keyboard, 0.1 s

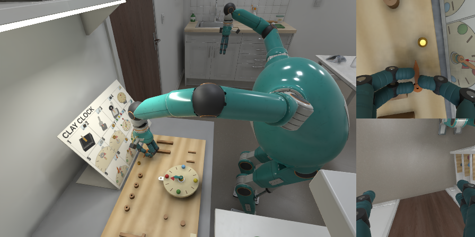R 312 381 1286, 0 100 0, -37 0 -93, 126, tips 0 -75 146, 12 74 147, -12 74 147. L -158 616 551, 1 100 0, -90 1 43, 4, tips 0 12 129, 12 -9 130, -12 -9 130. Base. Camera 645, -2 61 80, 100 3 0

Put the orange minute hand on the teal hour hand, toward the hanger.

L> d9 r11 s9 e5 x4 thumb 0 1 1
